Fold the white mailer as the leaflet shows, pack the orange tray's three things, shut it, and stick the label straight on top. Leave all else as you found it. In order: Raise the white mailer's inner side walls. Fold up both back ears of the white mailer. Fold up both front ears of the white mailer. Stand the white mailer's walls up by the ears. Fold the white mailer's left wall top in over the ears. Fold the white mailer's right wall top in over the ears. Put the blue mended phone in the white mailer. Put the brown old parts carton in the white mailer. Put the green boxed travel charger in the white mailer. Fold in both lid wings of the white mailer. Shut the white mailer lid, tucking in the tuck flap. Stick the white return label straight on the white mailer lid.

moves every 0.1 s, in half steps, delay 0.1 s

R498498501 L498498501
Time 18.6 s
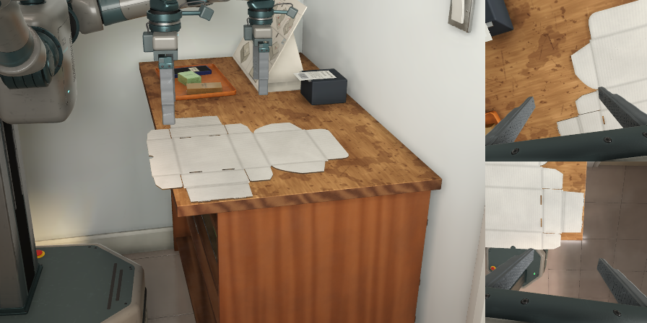C524 R456617582500600500509500400128e382540540 L506639694500600500509500400128e461584765

R498496501
Re502506503 L497496502e500506496
Re500512507 Le498510494
R497496502e496520509 Le497516492
Re498526511 Le496518490
Re496528512 Le498520489
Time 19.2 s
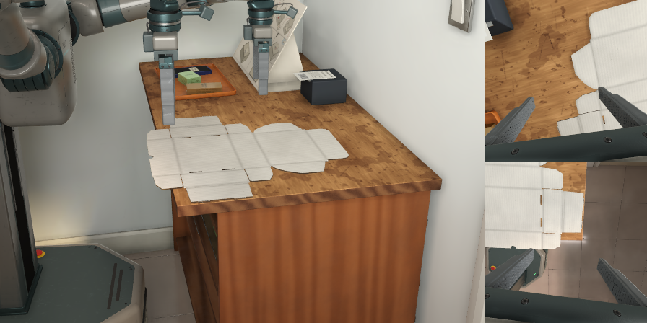C524 R456617582500600500509500400128e381541541 L505639694500600500509500400128e460585765

Re499528513 L498498501e497522488
R499498503e499526513 Le498520489
Re501520509 L498498501
hold
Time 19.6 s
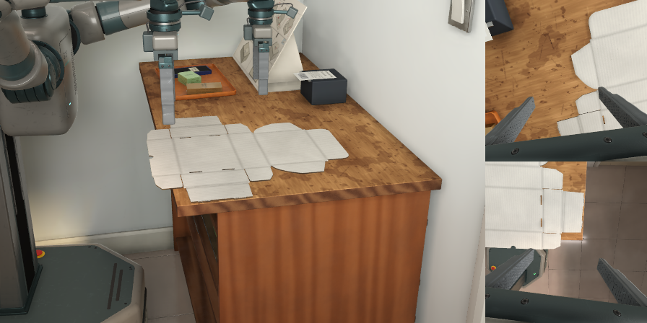C524 R456616582500600500509500400128e380547543 L505639694500600500509500400128e460589764

R497498502
hold
hold
B499499500
B495493499
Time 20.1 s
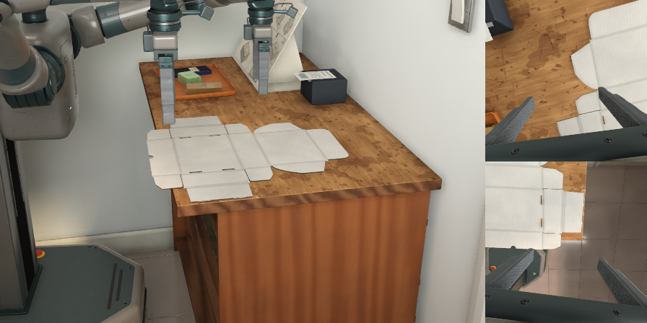C524 R456616582500600500509500400128e379547543 L506639694500600500509500400128e459589763

B487482497
B478470496
B471460494
B466453493
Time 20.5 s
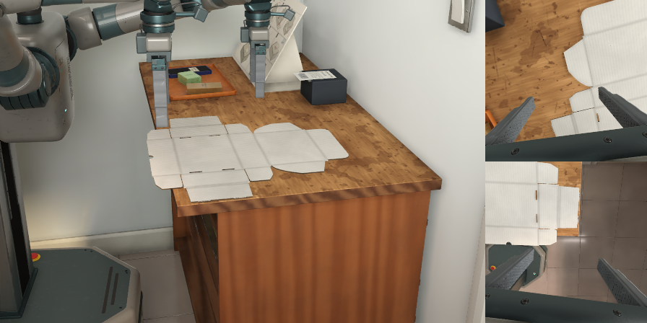C524 R451616575500600500508500400128e374548536 L502639687499600500509500400128e456589756

B463449492
B463448492
B464450493
B467454493
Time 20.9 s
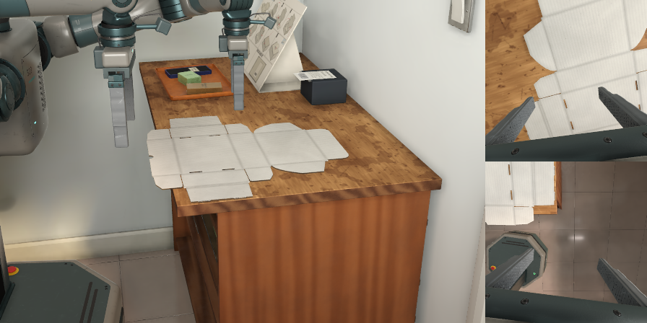C524 R433617547500600500506500400128e354548508 L487639657500600500506500400128e442589725

B471461494
B478469495
B486480497
B494491498
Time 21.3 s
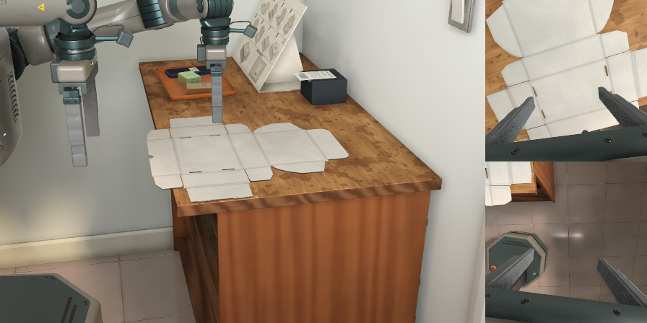C524 R421617529500600501504501400128e343547494 L476639638500600500505500400128e434589710

hold
hold
hold
hold
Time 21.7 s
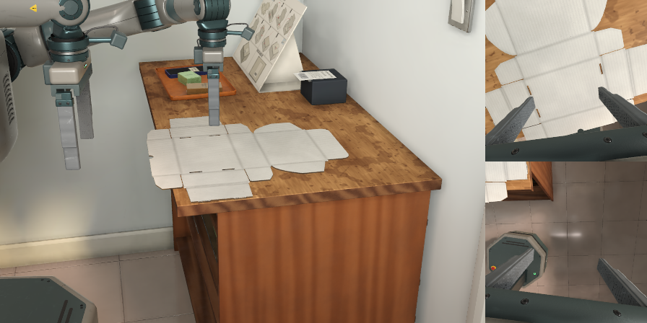C524 R421616529500600500504500400128e343547493 L476639638500600500505500400128e433589709

hold
hold
hold
hold
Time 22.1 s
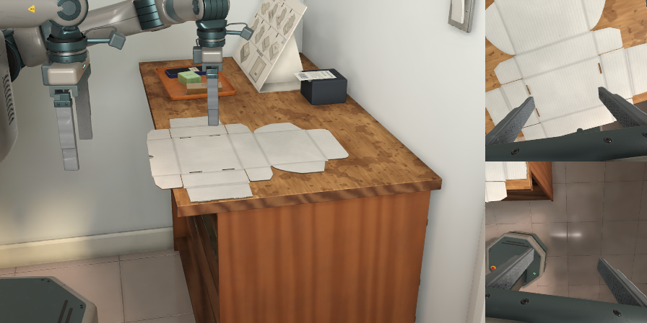C524 R420617528500600500504500400128e343547493 L476639637500600500504500400128e433589709

hold
R496498498
R497498495502502499500
R495498492
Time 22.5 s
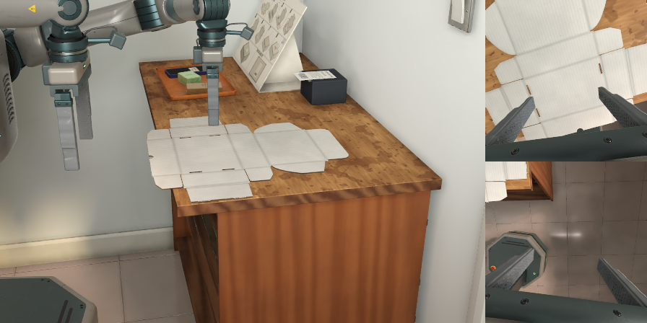C524 R420617528500600500504500400128e342548493 L476639637500600500504500400128e433589709

R493500485502504496500
R492500479504504495500
R491502475506504494500
R491504470506504494500
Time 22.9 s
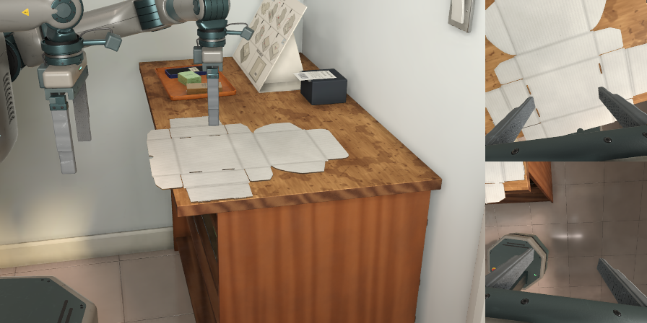C524 R420617525502600503502503400128e339551490 L476639637500600500504500400128e433589709

R491506468506506494500
R490508466508506495500 L498498501
R489512464510506494500
R491516463510506494500e479570459
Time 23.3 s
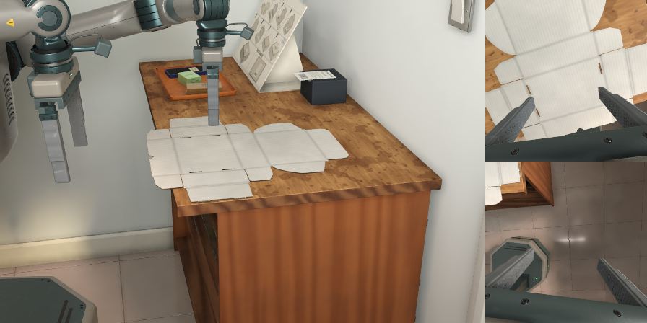C524 R418618519506600507499507400128e335559485 L476639637500600500504500400128e433589709

R492522462510506494500e480576458
R495526465512504492500e486582459
R498530471512504492500e490586461
R501534476512502492500e495592463
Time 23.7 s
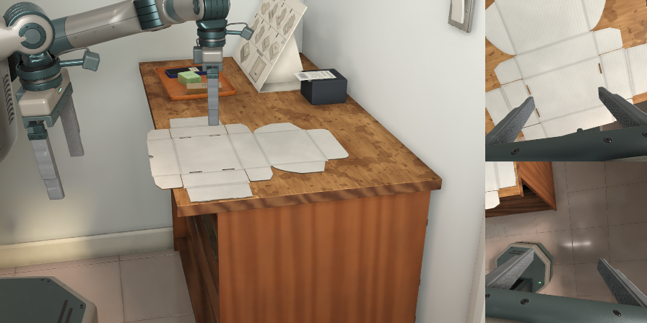C524 R418623513510599514497514401128e331572478 L476639637500600500504500400128e433589709

R506538480512500492500e504598465
R512540485513498494500e512602466
R519542493513496494500e524602471
R525542503513494494500e536604475
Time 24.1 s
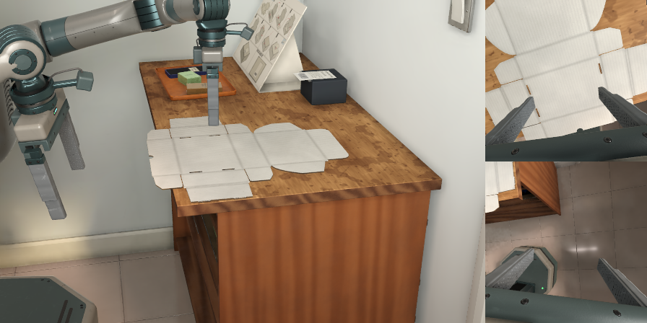C524 R420629510514597521498522402128e332588473 L476639637500600500504500400128e433589709

R533542510512492492500e546602480
R539540520510490494500e556604483
R545538530509488492500e571598488
R552534540507486493500
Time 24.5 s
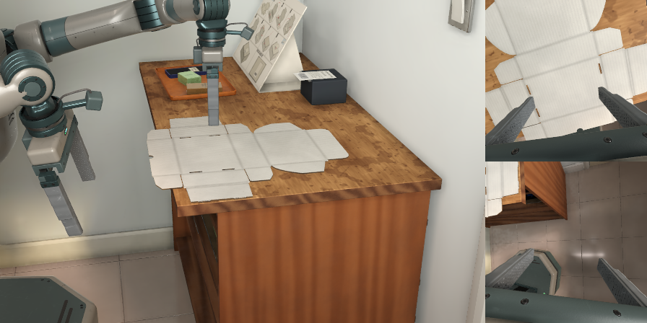C524 R426636512516595528503528404128e339603470 L476639637500600500504500400128e433589709

R557528549506484494500
R560524557505484497500e601576509 Le501502494
R560520564503484498500e604562514
R558514569502486499500e607548522
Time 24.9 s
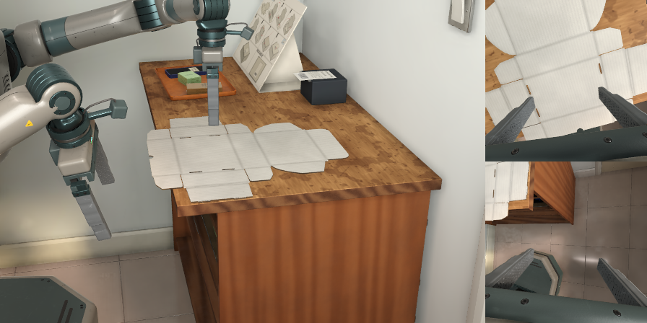C524 R435641520515593533512531406128e354616471 L476639637500600500504500400128e433589709

R557510575499486503500e613536528
R555508579498488504500e610522532
R552506581497488507500e608510536
R546502580494492509500e606498539
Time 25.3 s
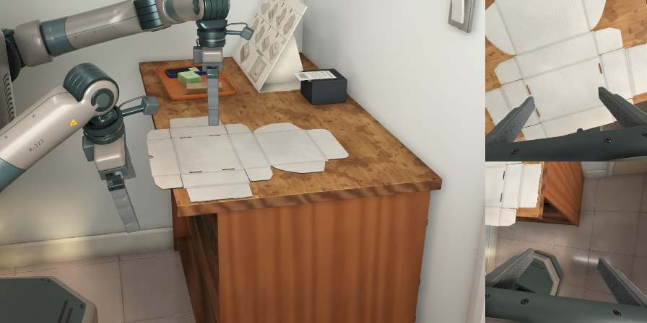C524 R444643532511594534518531407128e371620475 L476639637500600500504500400128e433589709

R542498577491492508500e600490541
R538496575489494509500e592478541
R533492571487494509500e586474542 L497498502
R530490566485496507500e583468544
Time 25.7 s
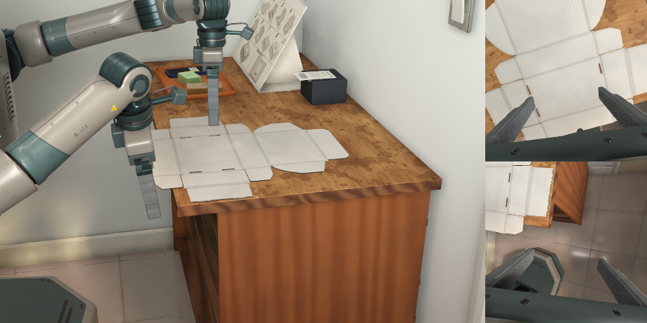C524 R451643544504596529521527406128e386618482 L476639637500600500504500400128e433589709

R527486561483498506500e577462546 Le501500497
R524484556483498506500e569454546
R519482549482500505500e565454546
R518480543481500503500e556454543
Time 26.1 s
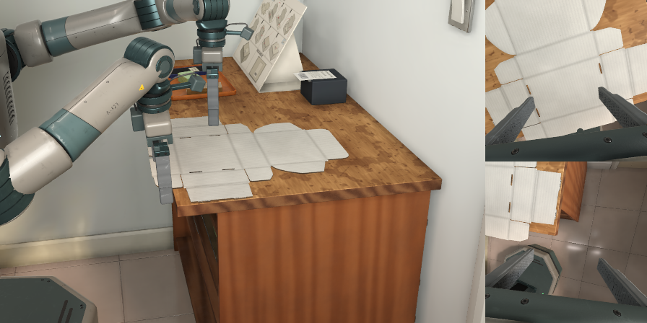C524 R455641553500598520521519404128e397611489 L476639637500600500504500400128e433589709

R516478537482500502500e550456542
R514480534482500502500e545454540
R511480529484500501500e537458536
R511480524485502498500e529460531
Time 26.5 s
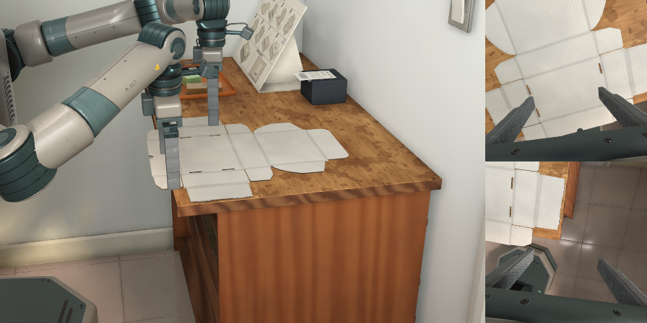C524 R458638558499600510521510403128e404603495 L476639637500600500504500400128e433589709

R508480521487502499500e525464529
R507482515487502499500e521468525
R506486513490502499500e519474523
R504490510492502498500e512480516
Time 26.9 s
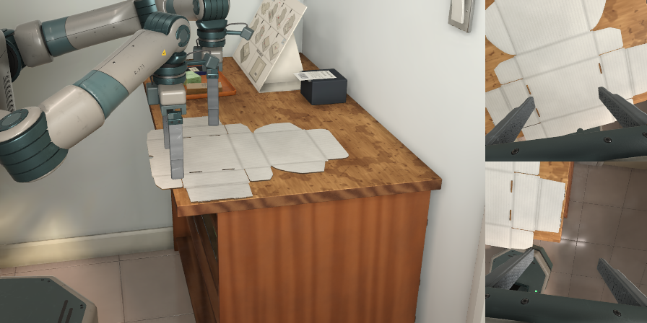C524 R459636561500600503520503402128e408598499 L476639637500600500504500400128e433589709

R500492507494500499500
R499494506
hold
hold
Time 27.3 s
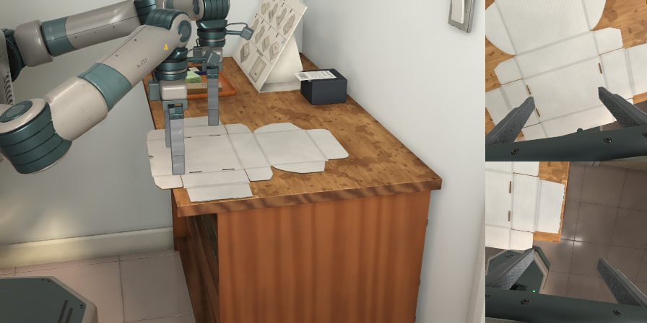C524 R460635562500600500520500402128e409596501 L476639637500600500504500400128e433589709

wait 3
R497496502
R495496503
hold
R497496502
hold
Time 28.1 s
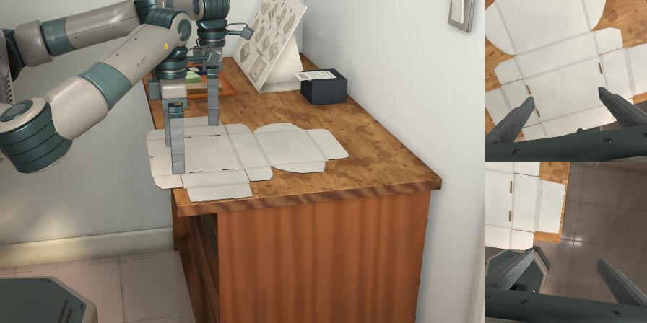C524 R459635562500600500520500402128e409596501 L476639637500600500504500400128e433589709

hold
R511506517e510492512 L494504528500498500500
R527516535500500500490e522482527 L489512554500496500490
R548530557e536470546 L486522590500492500500
R563540573500500500482e551476562 L482530613500490500480
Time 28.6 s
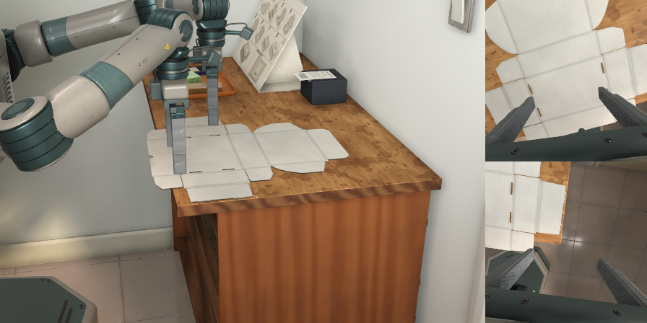C524 R462636565500600500520500402118e411593504 L475640642500600500506500400118e433590716

R574546583e562488575 L479534627500488500500
R576548587499502498481 L478534633500488500483
R576550587 L478534633500488500500
R575552585499500498482 L478536633500488500482
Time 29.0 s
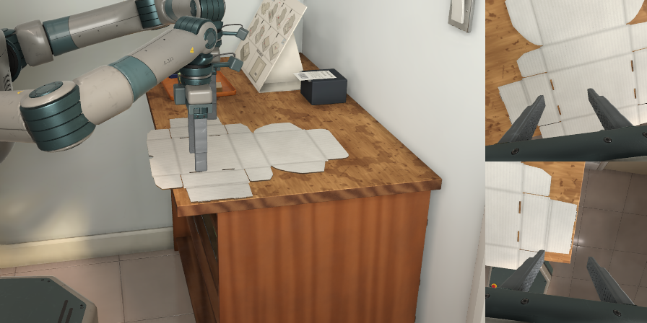C524 R472643576499600500520500402081e418592512 L473645658500600500511500401083e429593730

R567558576 L479542623500488500500
R556566566501500497487 L480550610501490502485
R538572545 L485562581
R522574527 L490572551501496502500
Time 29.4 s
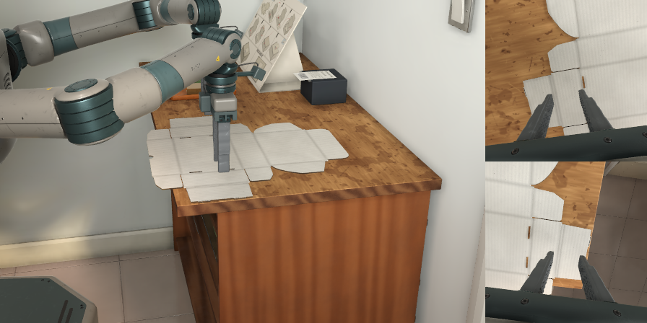C524 R484653589499600499519500402050e429597527 L469653680500600500518500402050e421600751

R510564512 L494568525e491534523
R503550505 L496556509e498528508
R499530503 L498534504
hold
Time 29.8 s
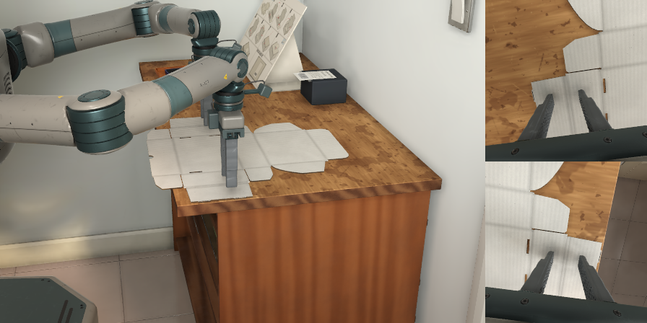C524 R486663592500600500519500402050e430602528 L469663685500600500519500402050e420605754

R501504509500500500500 L499506510
R505504518 L500504519
R508504528 L503504527
R509504530 L504504528
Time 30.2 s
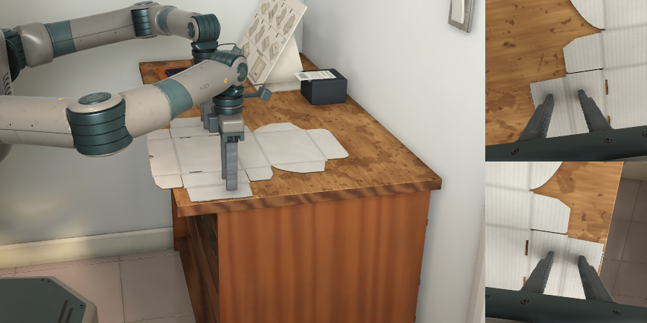C524 R486664592500600500519500402049e430602529 L469664686500600500519500402050e419605755

R507504522 L502504522
R503500512e508498516 L501500513
R500480504e501482509 L499480506
R498458497e497476502 L495458508500500500500
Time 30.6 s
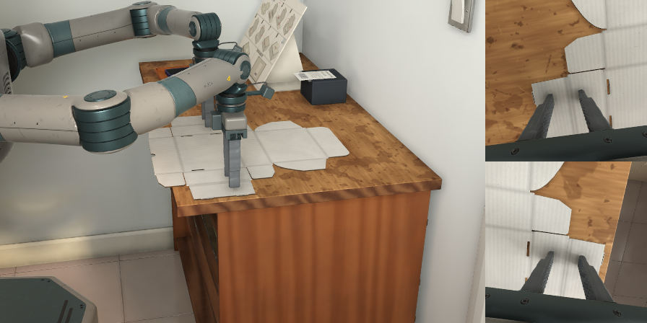C524 R488664596500600500519500402049e432602532 L469664689500600500519500402050e418606757

R485450465504500500500e482482469 L472450527494500499500
R469460432508498502509e465494434 L447460550491498496508
R465492423510498501500e460510421 L439492558491498496500
R470520438508498502500 L451518546493498500503
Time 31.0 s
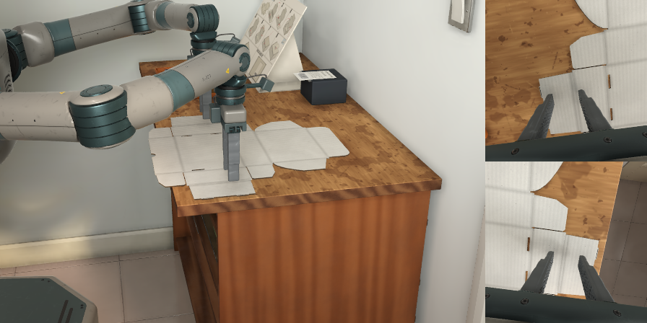C524 R486658590500600502520502402059e428599524 L465658694501600497520497402058e412604765

R482536464 L469536527496500500500
R491540482 L484540512
R495528492 L492530505
hold
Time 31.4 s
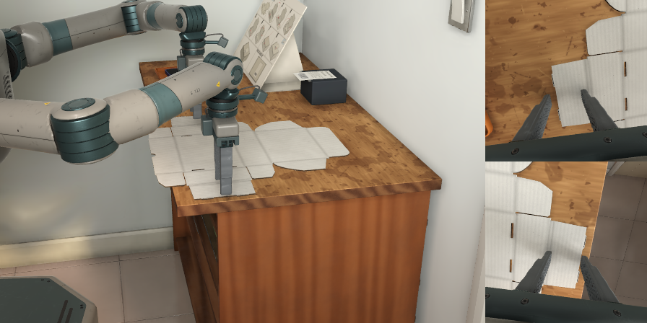C524 R483663584499600505520505402059e425603519 L460663699501600495520494402060e408607770

hold
L497500499
R498500501
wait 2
R498500504 L499500487
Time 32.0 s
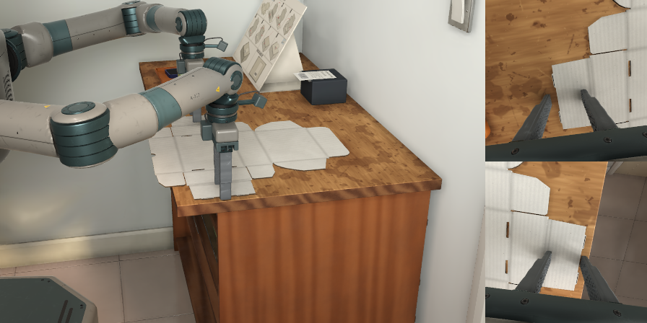C524 R483664584499600505520505402059e425603519 L460664699501600495520495402060e408608770

R497500507 L501500476
R496500509 L502500473
R496498509 L502498477
R496488509500500500500 L500488486500498500500
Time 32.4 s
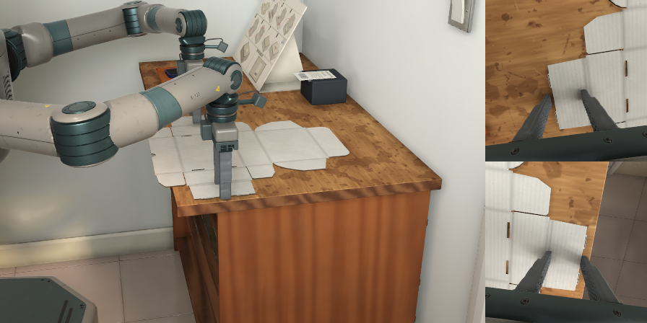C524 R483664584499600505520505402059e425603519 L460664696501600495520495402060e410608767

R496476509497500499500 L501478490503500501500
R496464512489500498500 L501464487511500502500
R495456518481500496500 L503458482518500503500
R493454526475498494500 L503452475524500504500e544452434
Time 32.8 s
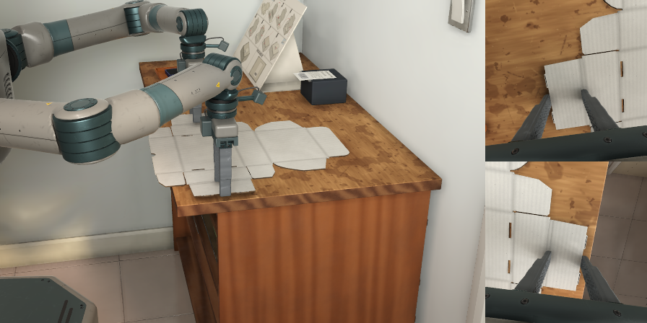C524 R483661585500600500520500402060e426600522 L460661695500600500520500402061e413604764

R491452534478498495500 L505452466522500505500e542440428
R490454537489498498500 L505454463511500502500e527436445
R493464533503500501500 L506464468497500499500e509454473
R497492507522500505500 L500492493480500494500
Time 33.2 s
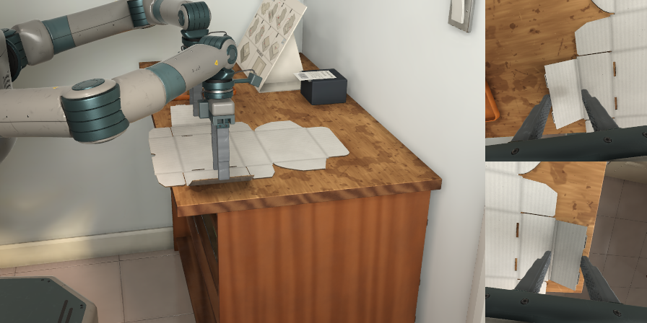C524 R482655588502599488520488403060e429595528 L461655692497599511520512403061e418597756

R503522479538500507500 L494520520463500490500
R507540462549500509500 L490538537450500489500
R505542463553500509500e458566415 L491542539446500489500e413588617
R503534472554500511500 L492536529446500489500
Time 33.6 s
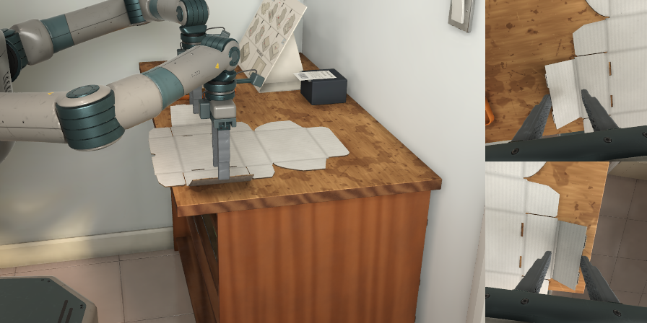C524 R482656587499600503520503402059e426599522 L460655693500600497520497402061e412599764

R502524480553500509500 L494526520448500488500
R498512494551500510500 L496512505450500489500
R497500507546500509500 L500498493453500490500
R496490517535500506500 L504488483467500493500
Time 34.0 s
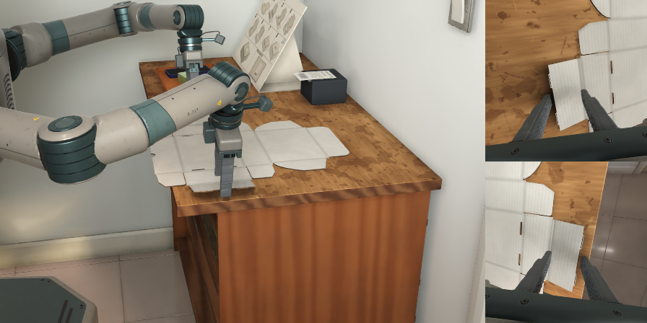C524 R483661583492594534519535408059e419611510 L460661696507594466519465408060e396613781

R496482519521500503500 L504480481478500495500
R493458523 L504458476
R493432526 L504432473
R488406541e515452524 L505408459
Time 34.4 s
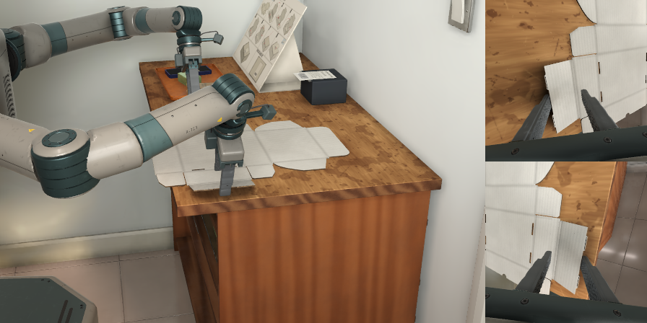C524 R482657586490589545518546413059e419611509 L461657694510588454518453413060e394613782

R487396554 L509396447
R485410559494500499500 L509408440506500501500
R487430561489500498500 L511428439511500502500e562440437
R485448559485500498500 L509448440517500504500e561442433
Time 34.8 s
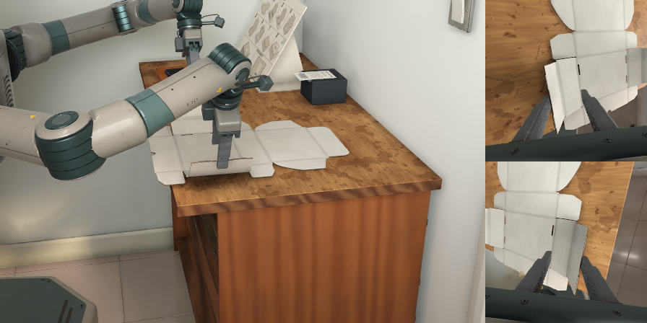C524 R481642594491589544518545413059e422602515 L462642686509589455518454413060e402606775

R485456562482500497500 L510456437519500504500
R482460580478500495500 L513460420524500504500
R479464589472500494500 L516464409529500505500
R487472551469500492500 L507472448532500506500e556430402
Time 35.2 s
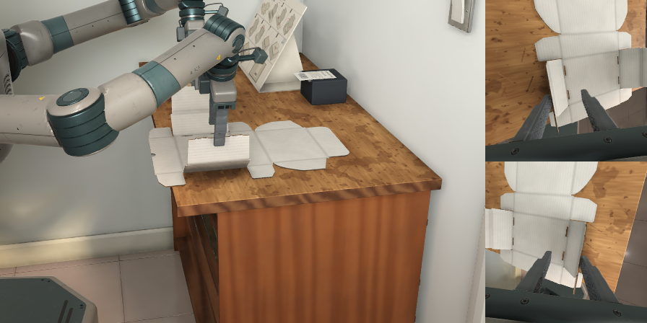C524 R479635605493594534519535408059e427594525 L464635675507594465519465408060e413596761

R499478491467500493500 L495480508532500506500e522440448
R510488434470500493500 L484488565529500505500e491458496
R521494413473500496500 L484494591525500503500
R548504434478500495500 L519504583523500502500
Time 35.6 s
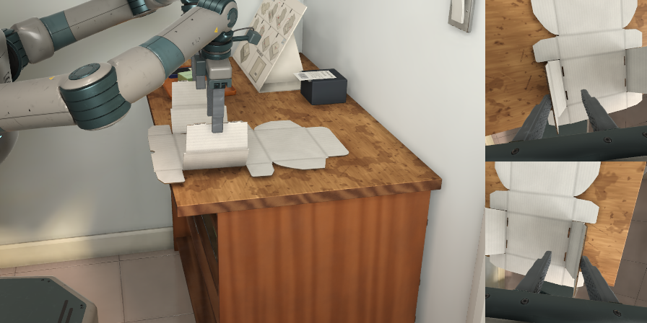C524 R479632604496598517520518404059e428588529 L464632676503598482520482404060e415587756

R578512467482500497505e523492554 L560514561518500503503
R599528506486500497500e540500589 L592528534514500503500
R604544529489500498511e546512606 L607544515511500502507
R594562540e544526602 L600562500508500502500
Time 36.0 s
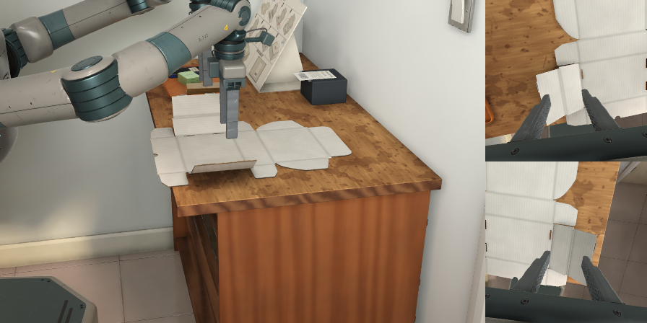C524 R491635599497600508520509402071e432588539 L473635685501600491520491402070e418588752

R579576542493500497507 L590576492507500500508
R557590537 L567590486
R535602532496500498506 L544600484503500498505
R518600524 L525600487e518552484
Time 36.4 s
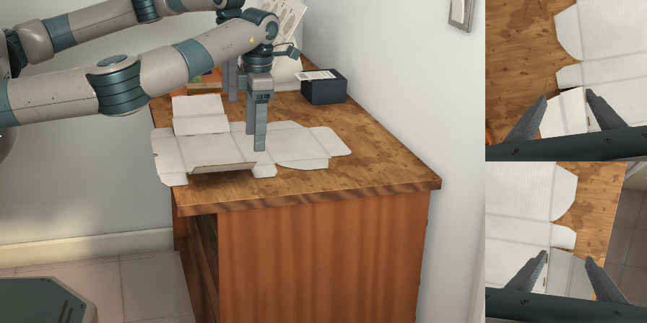C524 R502645605498600505520505402078e436591550 L486645685500600495520495402078e423593744

R508592516 L511590488e514544489
R502572511501500497500 L505570492
R497552507 L500552493
R497530502 L500532496
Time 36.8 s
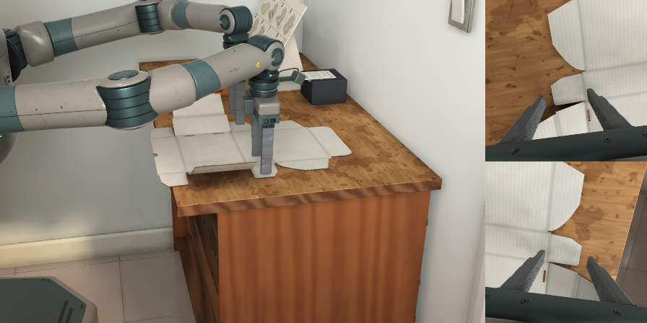C524 R505662608498600504520504402084e439601552 L489661683500600496520496402083e426601743

hold
R497504499
hold
hold
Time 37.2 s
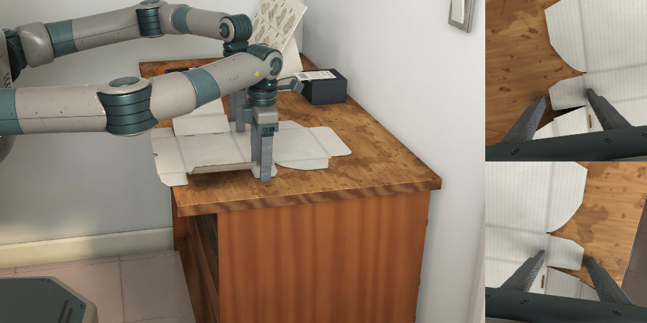C524 R504664608499600504520504402084e439602552 L490664682501600496520496402083e426602743

R500500512 L502500492
R500500522 L505500482
R500500526 L508500476
R497498525 L507498477
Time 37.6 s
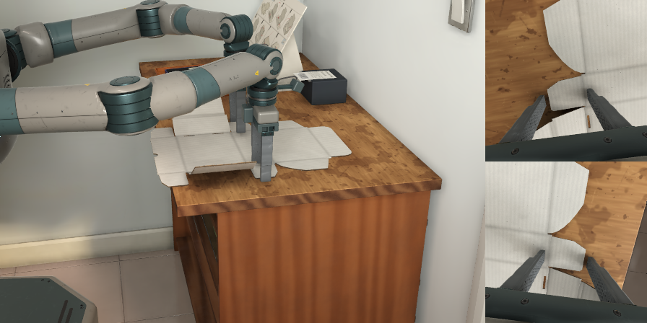C524 R505664610499600504520504402084e439602554 L490664681501600496520496402084e427602740

R496492517499498498500 L504492483502500499500
R496484512494498499500 L501484490506500501500
R494470513486498497500 L500470486515500502500
R493458519476500496500 L500460481524500504500
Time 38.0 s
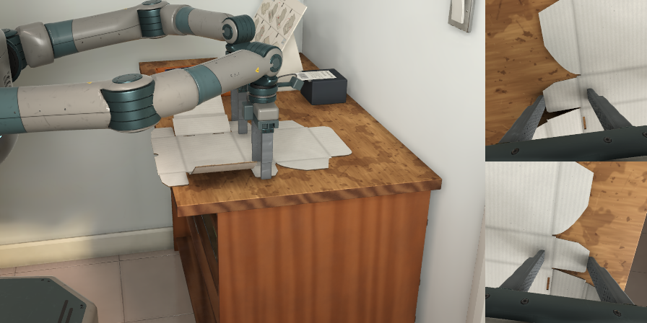C524 R505663611500600501520501402085e439602555 L491663680500600499521499402085e428601738

R491450527472500494500e505456575 L501450471527500504500
R490452533475500494500e502458574 L503452467524500504500
R495478515494498499500 L499478484504500500500
R499510491517498504500 L495510508483500496500
